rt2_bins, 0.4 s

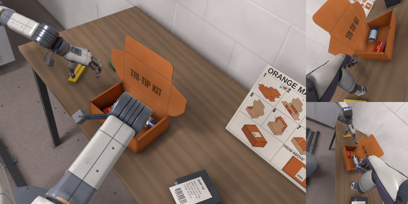R 379 -327 1130, 1 0 -100, 50 87 0, 37, tips 15 21 124, 21 73 125, 4 73 125, -13 74 122, -28 76 109. L 470 121 941, 13 6 -99, -86 51 -8, 82, tips 15 2 124, 21 -95 125, 4 -95 125, -13 -96 122, -27 -95 107. Base. Camera 124 -769 1798, 42 54 -73, 83 -56 7

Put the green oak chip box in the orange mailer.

0 128 128 128 128 128 128 155 128 128 128 128 128 128 128 128 128 128 128 128 128 128 128 149 186 127 142 119 66 37 128 128 128 128 128 128 128 128 128 128 128 128 128 128 128 128 128 128
